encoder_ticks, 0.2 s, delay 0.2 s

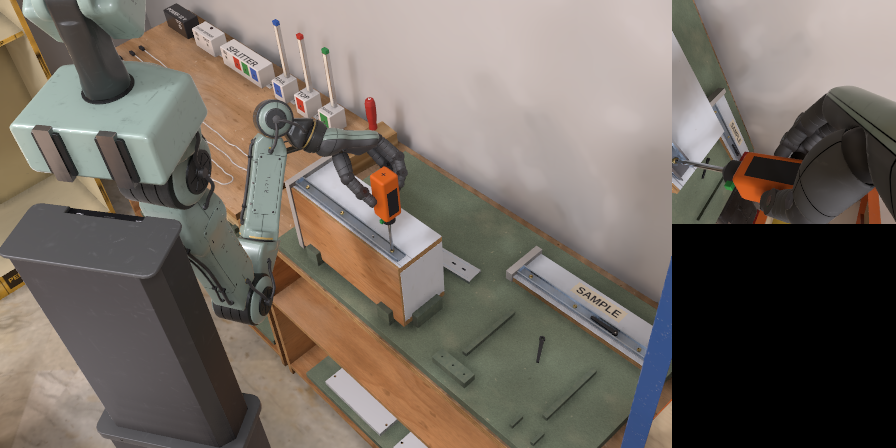R joints 5 5 134 -57 -106 -20, 416 -222 1166, -43 -58 -69, 81 -58 -1, 35, tips 20 28 149, 26 82 150, 6 83 150, -16 83 146. Torso joints 793. Base. Camera -665 -580 2252, 64 28 -71, 27 -95 -13
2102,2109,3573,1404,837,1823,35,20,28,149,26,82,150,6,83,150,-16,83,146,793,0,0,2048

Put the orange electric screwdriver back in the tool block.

2106,2094,3603,1437,854,1788,20,24,70,132,27,58,142,5,71,146,-15,78,144,794,0,0,2048
